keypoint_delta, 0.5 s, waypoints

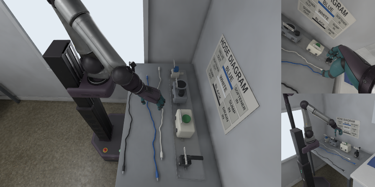R 32 594 387, 0 100 0, 100 0 -5, 56, tips 15 11 124, 21 81 126, 4 81 125, -12 82 122, -27 83 109. Base. Camera 975, -3 80 60, 100 4 0

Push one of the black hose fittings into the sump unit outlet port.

R501563612508499500490499501t500504500i500498500m500498500r500498500l500500500
